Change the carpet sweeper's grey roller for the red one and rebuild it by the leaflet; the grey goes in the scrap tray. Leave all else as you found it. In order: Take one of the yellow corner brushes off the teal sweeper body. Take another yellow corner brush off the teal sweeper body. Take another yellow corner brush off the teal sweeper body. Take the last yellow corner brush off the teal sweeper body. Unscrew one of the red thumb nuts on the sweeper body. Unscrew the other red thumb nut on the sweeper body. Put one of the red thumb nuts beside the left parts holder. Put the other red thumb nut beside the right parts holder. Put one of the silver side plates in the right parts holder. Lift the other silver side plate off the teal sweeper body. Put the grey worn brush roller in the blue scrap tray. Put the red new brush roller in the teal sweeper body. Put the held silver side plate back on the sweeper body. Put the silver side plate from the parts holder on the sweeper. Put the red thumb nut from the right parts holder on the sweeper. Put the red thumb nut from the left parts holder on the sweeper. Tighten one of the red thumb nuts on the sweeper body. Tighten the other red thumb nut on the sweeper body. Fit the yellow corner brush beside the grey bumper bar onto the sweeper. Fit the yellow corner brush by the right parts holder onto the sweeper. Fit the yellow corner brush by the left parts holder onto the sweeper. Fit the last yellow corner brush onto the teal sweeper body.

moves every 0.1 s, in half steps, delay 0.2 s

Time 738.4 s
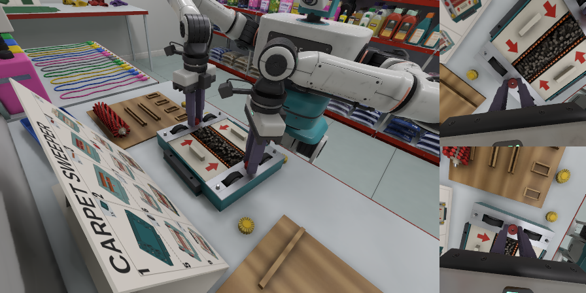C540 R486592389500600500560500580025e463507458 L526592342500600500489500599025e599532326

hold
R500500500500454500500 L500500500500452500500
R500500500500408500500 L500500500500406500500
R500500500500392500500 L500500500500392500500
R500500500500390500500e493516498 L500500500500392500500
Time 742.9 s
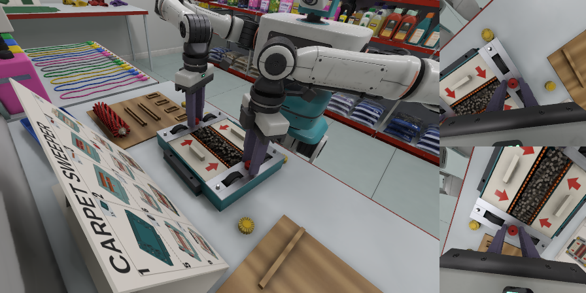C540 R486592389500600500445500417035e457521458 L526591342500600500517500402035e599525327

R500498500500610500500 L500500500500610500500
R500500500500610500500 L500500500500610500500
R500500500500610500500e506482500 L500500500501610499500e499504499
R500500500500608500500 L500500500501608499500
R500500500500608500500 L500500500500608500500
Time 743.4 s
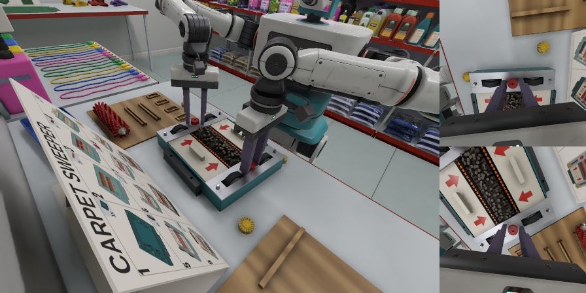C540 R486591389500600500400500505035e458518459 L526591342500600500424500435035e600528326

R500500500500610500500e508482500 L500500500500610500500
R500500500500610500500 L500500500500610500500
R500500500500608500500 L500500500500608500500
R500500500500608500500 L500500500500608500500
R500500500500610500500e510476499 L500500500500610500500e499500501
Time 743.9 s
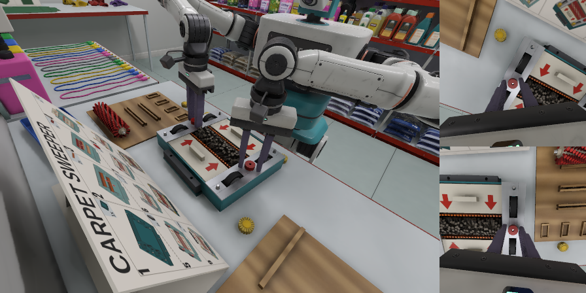C540 R486591389500600500454500589035e460513459 L526591342500600500405500532035e599530326

R500500500500610500500 L500500500500610500500
R500498500500602500479 L500500500500602500479
R500500500500564500500 L500502500499564499500
R500500500500522500500 L500500500499524499500
R500500500500504500500 L500500500500504500500
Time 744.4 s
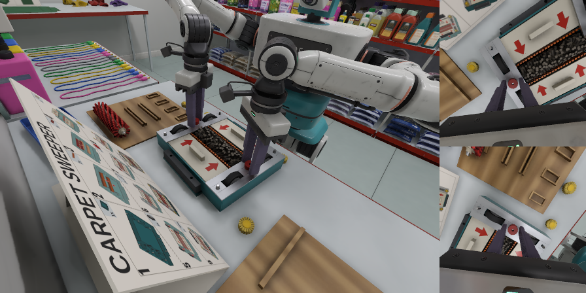C540 R486591389500600500551500586035e463507458 L526591342500600500478500598035e599532326

L500500500
hold
hold
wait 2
R500500500500452500500 L500500500500454500500
R500500500500406500500 L500500500500408500500
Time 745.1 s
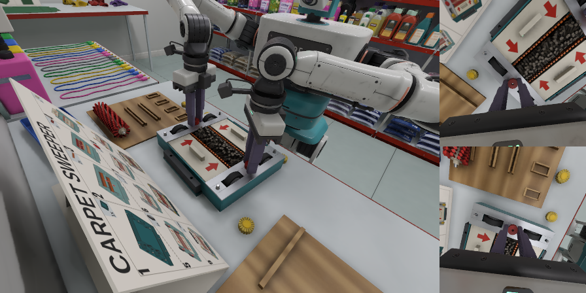C540 R486591389500600500560500580026e463507458 L526591342500600500488500599025e599532326

R500500500500392500500e493514501 L500500500500392500500
R500500500500392500500 L500500500500390500500
R500500500500390500500 L500500500499390501500
R500500500500390500500 L500500500499390501500e501486501
R499500499500390500500 L500500500500390500500
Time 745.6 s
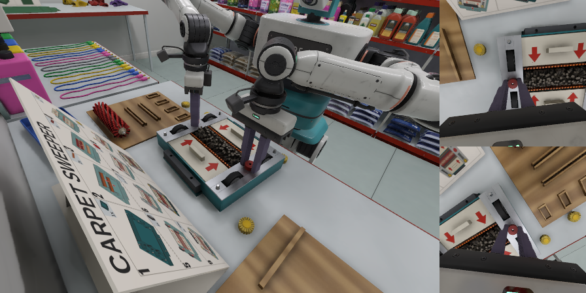C540 R487591389500600500488500599026e461511459 L526591342500600500423500564025e599531326

R499500499500390500500 L500500500501390501500
R501500499500390500500 L500500500500390500500
R501500499500390500500e497510497 L500500500500390500500
R501500499500390500500 L500500500500390500500
R501500499500390500500 L500500500500390500500
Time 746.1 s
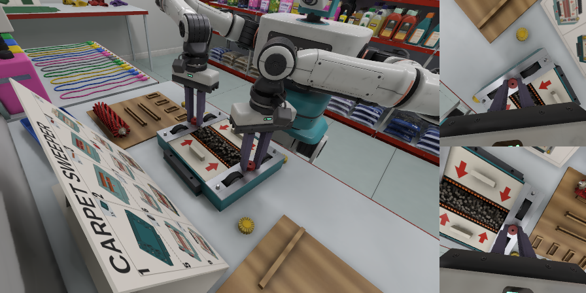C540 R486591389500600500408500540025e459516459 L526591342500600500406500466025e599529326

R501500499500390500500 L500500500499390501500e503484503
R501500499500390500500 L500500500499390501500
R501500499500390500500e497508500 L500500500499390501500
R501500499500390500500 L500500500499390501500
R501500499500390500500 L500500500500390500500
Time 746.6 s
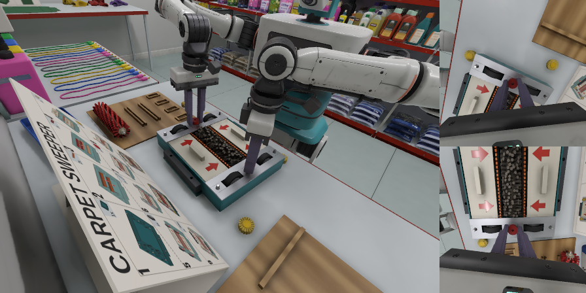C540 R486591389500600500426500433025e458520458 L526591342500600500493500400025e600525327

R501500499500390500500 L500500500500390500500
R501500499500390500500e497510500 L500500500500390500500
R501500499500390500500 L500500500500390500500
R503500500500390500500 L500500500500390500500e500480506
R503500500500390500500 L500500500500390500500
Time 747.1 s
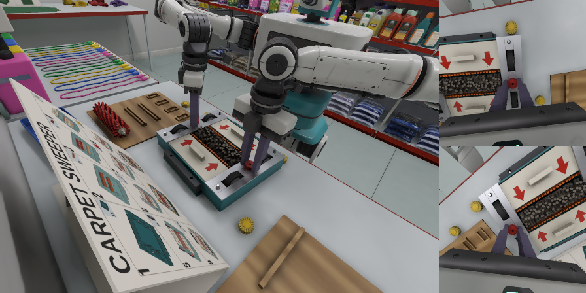C540 R486591389500600500511500401025e457523458 L526591342500600500577500436025e600523327

R503500500500390500500e499506499 L500500500500390500500
R503500500500390500500 L500500500500392500500
R503500500500390500500 L500500500500392500500
R501500501500398500510 L500500500500398500510
R501500501500436500500 L500500500500434500500
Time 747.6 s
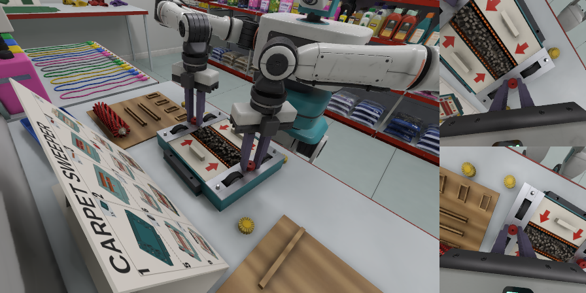C540 R486591389500600500591500459025e456526458 L526591342500600500594500533025e600518329

R500500500500476500500 L500500500500476500500
R500500500500498500500 L500500500500498500500
R500500500500512500500 L500500500500512500500
R500500500500550500500e503488500 L500500500500550500500
R500500500500590500500 L500500500500590500500
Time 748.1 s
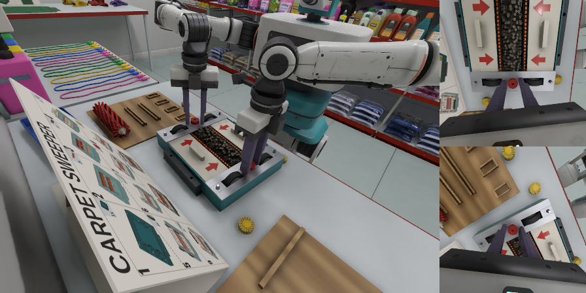C540 R486591389500600500600500508035e456528458 L526591342500600500567500574035e600517329

R500500500500606500500 L500500500500606500500
R500500500500608500500 L500498500500608500500
R500500500500610500500e503486500 L501500499500610500500
R501500499500610500500 L501500499500610500500
R500500500501610499500 L500500500500610500500
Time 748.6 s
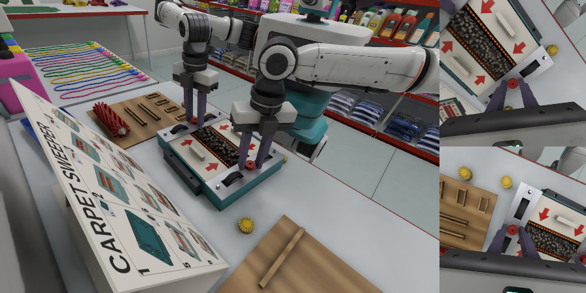C540 R486591389500600500577500436035e456526458 L526591342500600500600500506035e600520328

R500500500501610499500 L500502500500608500500
R500500500500608500500e503484503 L499500499500608500500e497508500
R500500500500608500500 L500500500500610500500
R500498500500610500500 L499500501500610500500
R500500500500610500500 L500500500500610500500
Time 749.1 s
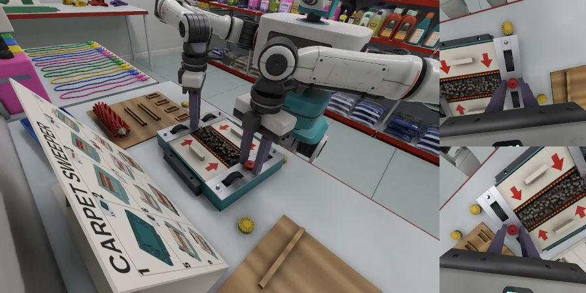C540 R486591389500600500483500401035e457522458 L526591342500600500556500417035e600524327

R500500500500608500500e504482504 L500500500500608500500
R500500500500608500500 L500500500500608500500
R500500500500610500500 L500500500500610500500e501504499
R500500500500610500500 L500500500500610500500
R500500500500608500500 L500500500500610500500
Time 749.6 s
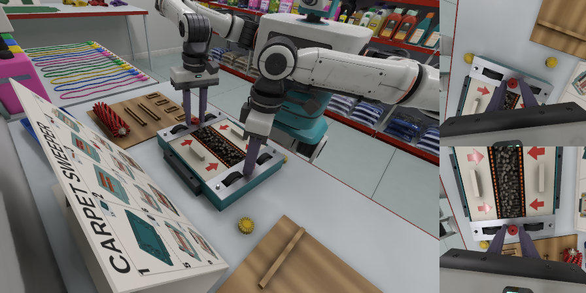C540 R486591389500600500407500464035e458518458 L526591342500600500457500410035e599527327

R500500500500608500500 L500500500500608500500
R500500500500610500500e507480502 L500500500500608500500
R500498500500610500500 L500500500500610500500
R500500500500608500500 L500500500499610499500
R500500500500608500500 L500500500499608499500
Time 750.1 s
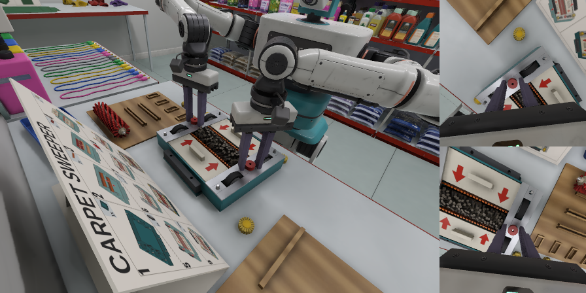C540 R486591389500600500422500563035e459515459 L526591342500600500400500491035e600529326

R500500500500610500500e510478499 L499500501501608499500
R500500500500610500500 L501500501501610499500
R501500501500608500500 L500500500500610500500e500500500
R500500500500602500479 L500500500500602500479
R500500500500564500500 L500500500500564500500
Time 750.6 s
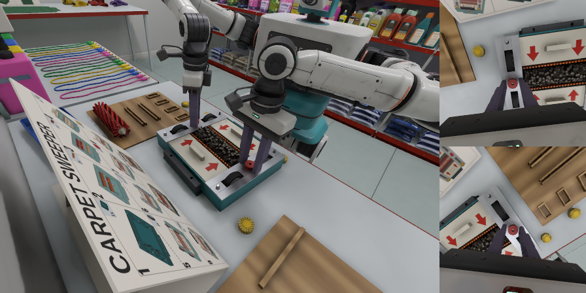C540 R486591389500600499515501599035e461510459 L526591342500600500442500582035e599532326

R500500500501524499500 L500502500500524500500
hold
hold
hold
hold
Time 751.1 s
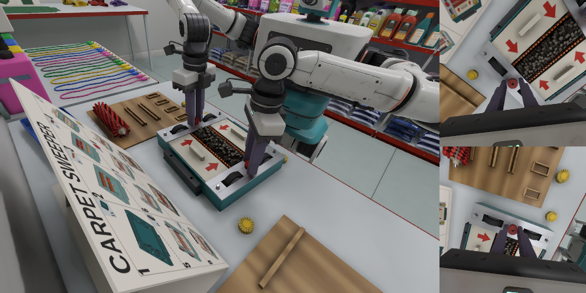C540 R486591389500600500560500580026e463507459 L526591342500600500489500599035e599532326

hold
hold
hold
R500500500500454500500 L500498500500454500500
R500500500500408500500 L500498500500406500500
R500500500500392500500e494514500 L500498500500392500500
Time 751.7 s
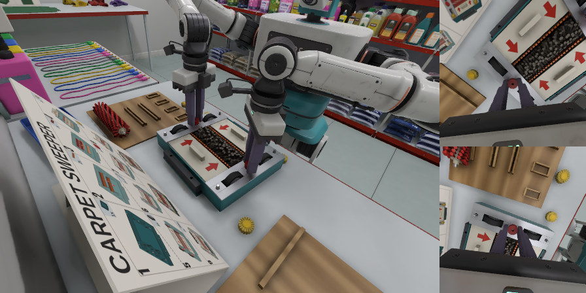C540 R486591389500600500560500580026e463507459 L526591342500600500488500599025e599532326

R500500500500390500500 L500498500500392500500
R500500500500390500500 L500498500500390500500
R499500499499390501500 L500498500500390500500e501486501
R499500499499390501500 L500498500500390500500
R499500499500390500500 L500498500500390500500
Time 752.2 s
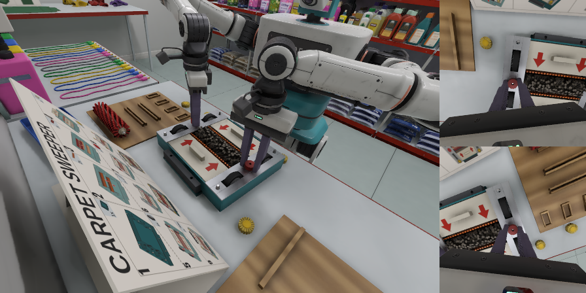C540 R486591389500600500468500595026e460512459 L526591342500600500412500547025e599531326

R500500497500390500500e496512499 L500498500500390500500
R500500497499390501500 L500498500500390500500
R500500497499390501500 L500498500500390500500
R500500497500390500500 L500498500500390500500
R501500499499390499500e497512500 L500498500500390500500e500484503
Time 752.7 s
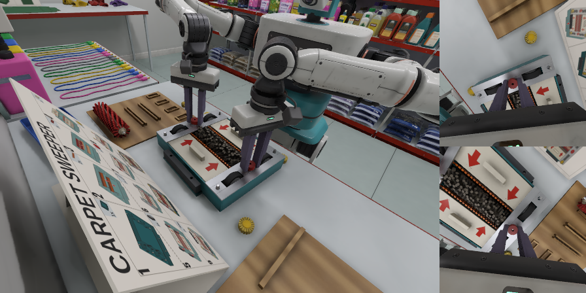C540 R486591389500600500402500520026e459517459 L526591342500600500415500447025e600528326

R501500499499390499500 L500498500500390500500
R501500499499390499500 L500498500500390500500
R501500499500390500500 L500498500500390500500
R501500499500390500500e497508500 L500498500500390500500
R501500499499390499500 L500498500500390500500
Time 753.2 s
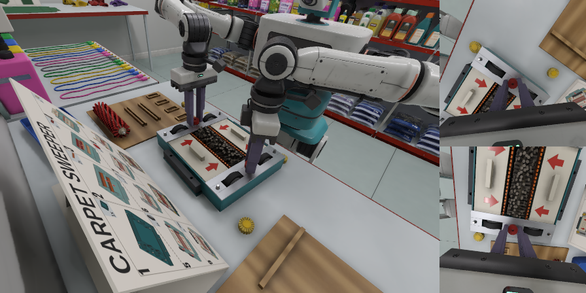C540 R486591389500600500433500425026e457521458 L526591342500600500503500400025e600525327

R501500499499390499500 L500498500500390500500
R503500500500390500500 L500498500500390500500
R503500500500390500500e499508499 L500498500499390499500e500480506
R503500500500390500500 L500498500499390499500
R503500500500390500500 L500498500500390500500
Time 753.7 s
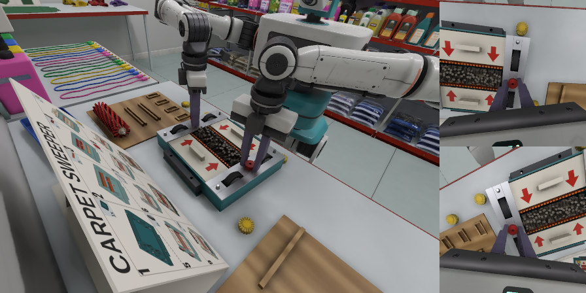C540 R486591389500600500531500405026e457524458 L526591342500600500588500453025e600523328

R503500500500390500500 L500498500500390500500
R503500500500390500500e499506499 L500498500500390500500
R501500501500398500510 L500498500500398500510
R501500501500436500509 L500498500499436499500
R501500501500476500500 L500500500499476499500
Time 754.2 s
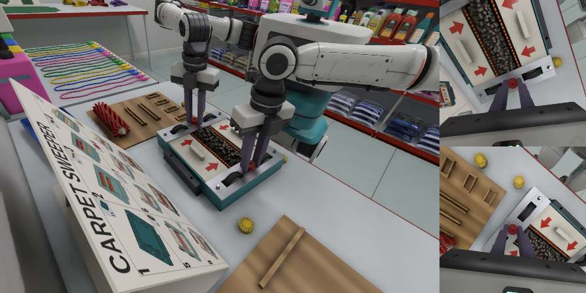C540 R486591389500600500598500479026e456527458 L526591342500600500585500552025e600518329

R501500501500498500500 L500500500500498500500
R500500500500512500500 L500500500500514500500
R500500500500550500500 L500500500500552500500
R500500500500590500500e503488500 L500500500500588500500
R500500500500606500500 L503500500500606500500
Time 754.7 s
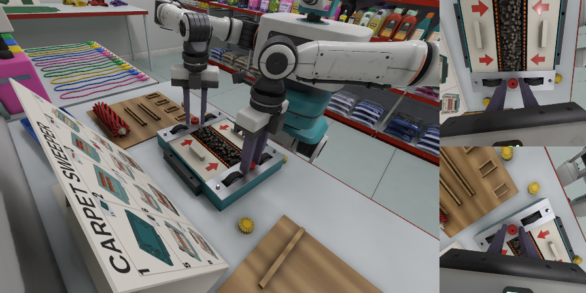C540 R486591389500600500600500504035e456528458 L526591342500600500570500572035e600517329

R500498500500608500500 L501500499500610500500
R500500500501610499500 L500500500500608500500e499506499
R500500500501610499500e503486500 L500500500500608500500
R500500500500610500500 L500500500500610500500
R500500500499608501500 L500500500500610500500
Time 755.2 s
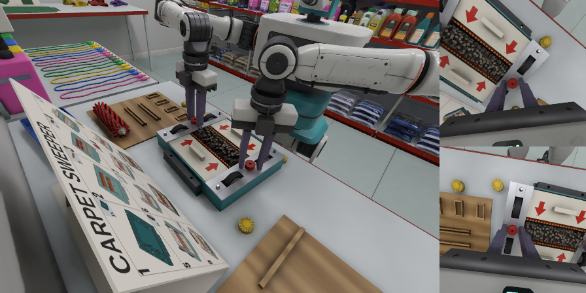C540 R486591389500600500561500421035e456525458 L526591342500600500599500485035e600521328

R500500500500608500500e503488503 L500500500500608500500
R499500499499610499500 L500500500500608500500
R500500500500610500500 L500502500500610500500
R500500500500608500500e504484501 L500500500500610500500
R500498500500608500500 L500500500500610500500
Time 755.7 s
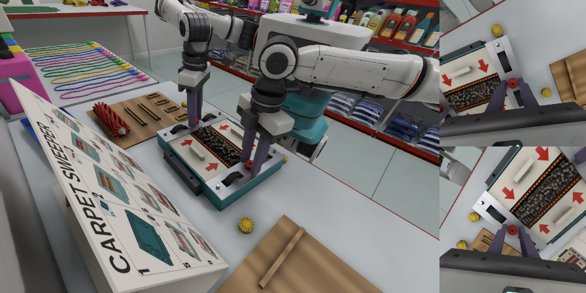C540 R486591389500600500463500407035e457522458 L526591342500600500538500407035e600524327

R500500500500610500500 L500500500500610500500
R500500500500610500500 L500500500500608500500
R500500500500608500500e504482501 L500500500500608500500e497502500
R500500500500608500500 L500500500499610499500
R500500500500610500500 L499500501500610500500
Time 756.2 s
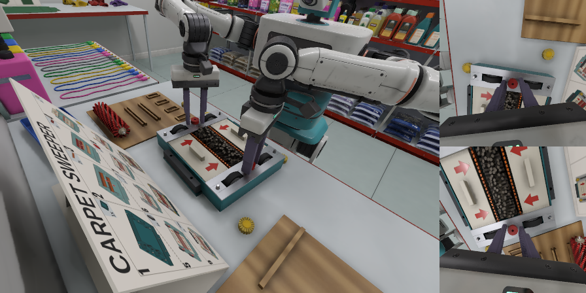C540 R486591389500600500401500485035e458519458 L526591342500600500439500421035e600528326

R500500500500610500500 L499502501501608499500
R500498500500608500500e507480502 L500500500500608500500
R500500500500608500500 L500500500500610500500
R500500500500610500500 L501500499500610500500
R500500500500610500500 L500500500500608500500
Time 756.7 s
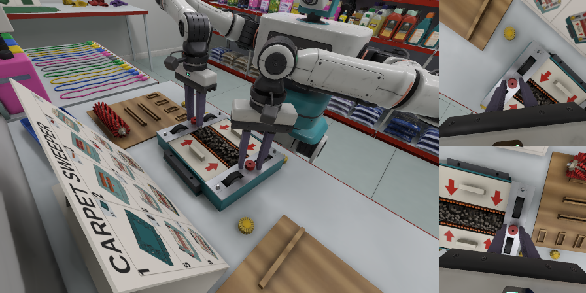C540 R486591389500600500436500577035e460514458 L526591342500600500401500512035e599530326

R500500500500610500500e511476500 L500500500499608499500
R500500500500608500500 L500500500499610499500
R500500500500600500465 L500500500500602500465
R500500500500564500500 L500500500500564500500
R500500500500524500500 L500500500500524500500
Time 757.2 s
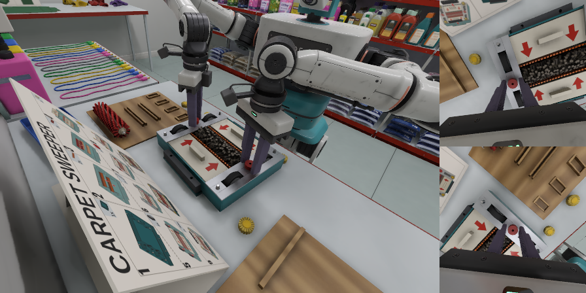C540 R486591389500600500534500594035e462508459 L526591342500600500460500592035e599532326

hold
hold
R500500500500500500500
hold
hold
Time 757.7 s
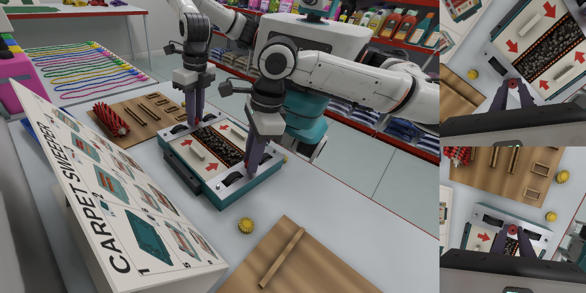C540 R486591389500600500560500580026e463507459 L526591342500600500488500599025e599533326

hold
R500500500500454500500 L500500500500456500500e501488501
R500500500500408500500 L500500500500410500500
R500500500500392500500 L500500500500394500500
R500500500500390500500e493514498 L500500500500394500500
R500500500500390500500 L500500500500394500500
R500500500500390500500 L500500500500394500500
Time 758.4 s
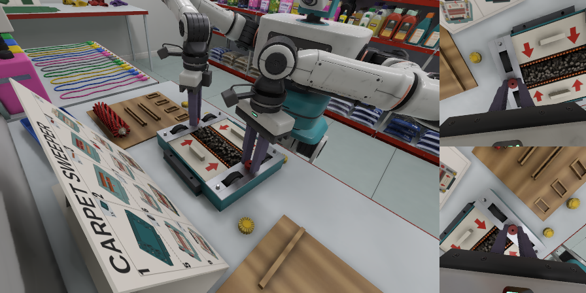C540 R486591389500600500510500600026e461511459 L526591342500600500439500579025e599531326

R500500500500390500500 L500500500500394500500
R501500499499390501500 L500500500500394500500
R501500499499390501500e496514499 L500500500500394500500
R501500499500390500500 L500500500500394500500
R501500499500390500500 L500500500500394500500
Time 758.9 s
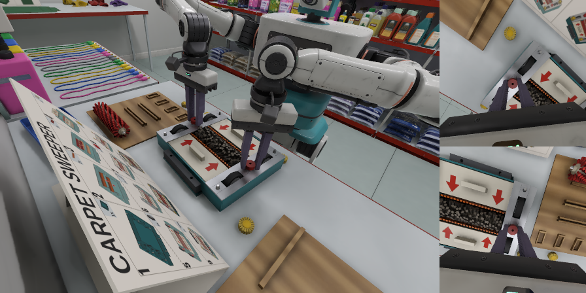C540 R486591389500600500419500558026e459516459 L526591342500600500400500491025e599529326

R501500499500390500500e497510500 L500500500500394500500e501484501
R501500499500390500500 L500500500500396500500
R501500499500390500500 L500500500499394501500
R501500499500390500500 L500500500500394500500
R501500499500390500500e497510500 L500500500500394500500
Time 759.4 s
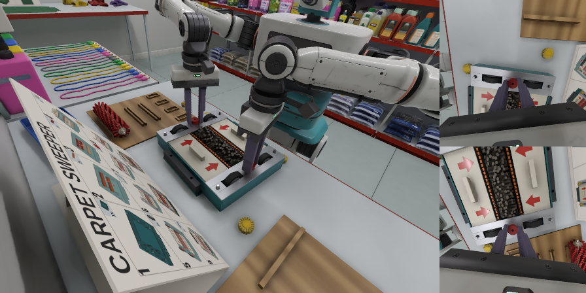C540 R486591389500600500409500459026e458519458 L526591342500600500454500411025e600526327

R501500499500390500500 L500500500500394500500
R501500499500390500500 L500500500500394500500
R501500499499390499500e497510500 L500500500499394499500
R501500499500390500500 L500500500500394500500
R501500499500390500500 L500500500499394501500e501482504
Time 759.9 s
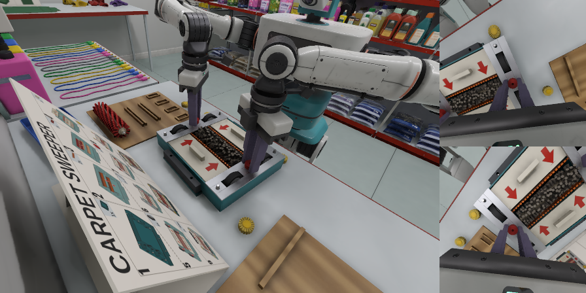C540 R486591389500600500490500401026e457523458 L526591342500600500550500414025e600524327

R503500500500390500500 L500500500500394500500
R501500501499390499500 L500500500500394500500
R500500500500390500500e499506501 L500500500500394500500
R500500500500390500500 L500498500500394500500
R500498500500398500500 L500498500500402500500
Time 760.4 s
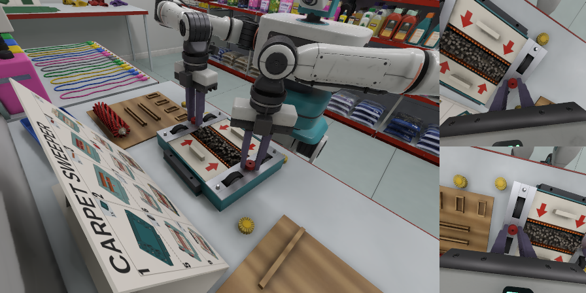C540 R486591389500600499581500441026e456526458 L526591342500600500600500497025e600520328

R500498500500438500500 L500496500500440500500
R500496500500478500500 L500496500500480500500
hold
R500498500 L500498500500500500500
hold
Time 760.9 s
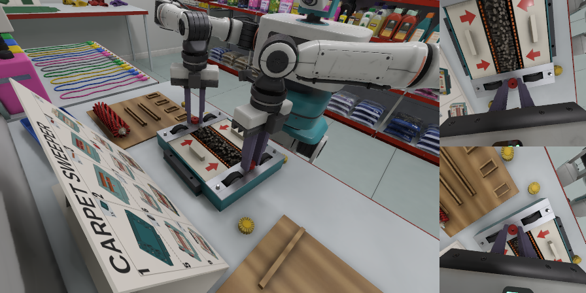C540 R486590389500600500600500507026e456528458 L526590342500600500580500560025e600518329

hold
hold
R500492500 L500494500
R500482503500504500500 L501484499500506500500
R498468521500522500500 L510468493500542500500
R496460542500542500500 L519460485500580500500
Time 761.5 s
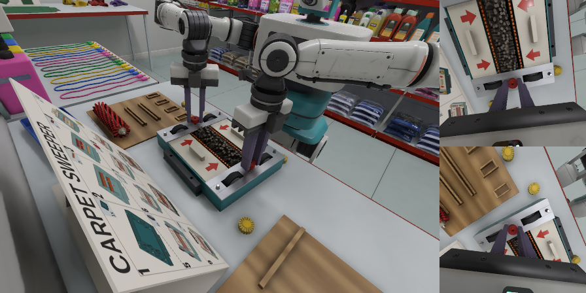C540 R486589389500600500600500507026e456527458 L526590342500600500580500560025e600518329

R495470569500556500500e493482565 L530472476500596500500
R493490590503564500500e492492586 L540490470500598500500e543506487
R491500600501566499500e494504597 L544498465500600500500
R491504600501566499500 L544500465499600499500
R491512597501564499500 L544510465499598499500
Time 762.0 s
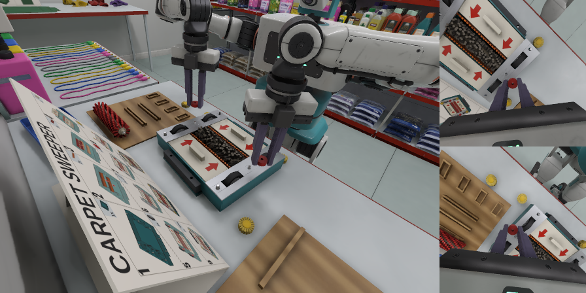C540 R485582403500600499594500467026e455524472 L533583337500600500600500495025e607518327

R491528589503556500500 L542522468499590499500
R495556561503534500500 L529550475500556500500
R497582528 L517576486501520499500
R498580507 L509580492
R500562503 L503568497
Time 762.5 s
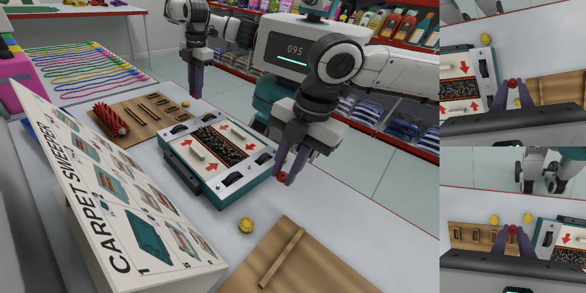C540 R483589427500600499565500424026e456531497 L543588329500600500566500425025e618524324

R500540500 L500548500
R500522500500500500514e500498500 L500528500499500501515
R500510500 L500512500
hold
hold
